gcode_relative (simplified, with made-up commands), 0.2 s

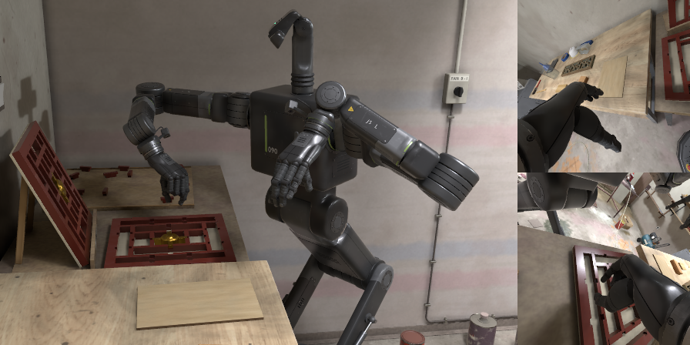R 311 -205 934, 2 1 -100, -32 95 0, 14, tips 15 26 124, 15 66 125, 6 44 74, -10 40 66, -21 39 59. L 338 254 1081, 0 0 -100, -100 0 0, 96, tips 15 12 123, 21 -106 124, 4 -106 125, -13 -107 122, -28 -104 102. Base. Camera 1240 1021 1497, -69 -66 -30, -70 72 2

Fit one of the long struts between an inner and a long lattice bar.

T1 G91 G1 X-38.2 Y-38.1 Z3.0 A-0.2 B0.4 C3.7 S16.0
T1 M100 (thumb) 0.0 -2.1 0.5
T1 M100 (index) -0.9 2.9 0.5
